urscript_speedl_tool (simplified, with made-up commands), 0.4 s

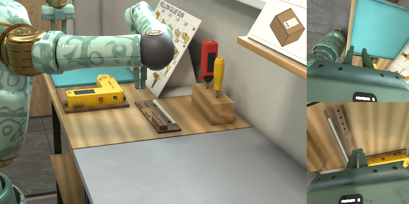R -32 509 1449, 0 100 0, -95 0 -30, 8. L -335 456 1795, 0 100 0, 96 0 29, 25. Base. Camera 616, 1 36 93, 100 -2 0

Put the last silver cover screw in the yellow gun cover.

right: speedl(in_tool([-0.205, 0.064, 0.000, 0.00, 0.00, 0.00]), a=5)
right: rq_move(238)
left: speedl(in_tool([0.000, 0.000, 0.000, 0.00, 0.00, 0.00]), a=5)
left: rq_move(198)
set_base([0.000, 0.000, 0.000])
